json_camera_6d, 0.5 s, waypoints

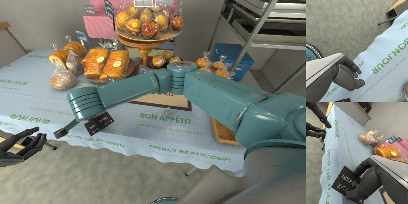R -232 74 470, -1 65 76, -59 -62 52, 53, tips 11 6 124, 21 73 125, 4 77 125. L -414 114 409, 17 -55 82, 4 -83 -56, 17, tips 15 -31 125, 21 -63 126, 4 -63 126. Camera 418, 0 -66 -76
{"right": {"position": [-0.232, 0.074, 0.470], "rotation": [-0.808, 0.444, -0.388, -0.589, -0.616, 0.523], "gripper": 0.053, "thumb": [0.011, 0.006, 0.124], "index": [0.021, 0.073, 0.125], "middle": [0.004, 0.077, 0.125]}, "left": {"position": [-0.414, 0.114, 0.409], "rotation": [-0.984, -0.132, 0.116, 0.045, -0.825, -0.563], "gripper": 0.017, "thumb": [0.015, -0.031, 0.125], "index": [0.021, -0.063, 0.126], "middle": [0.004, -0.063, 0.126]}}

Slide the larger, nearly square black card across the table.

{"right": {"position": [-0.246, 0.070, 0.484], "rotation": [-0.971, 0.183, -0.153, -0.238, -0.744, 0.624], "gripper": 0.038, "thumb": [0.015, 0.012, 0.125], "index": [0.021, 0.074, 0.126], "middle": [0.004, 0.077, 0.125]}, "left": {"position": [-0.415, 0.114, 0.410], "rotation": [-0.984, -0.132, 0.117, 0.044, -0.826, -0.563], "gripper": 0.017, "thumb": [0.015, -0.032, 0.125], "index": [0.021, -0.063, 0.126], "middle": [0.004, -0.062, 0.126]}}
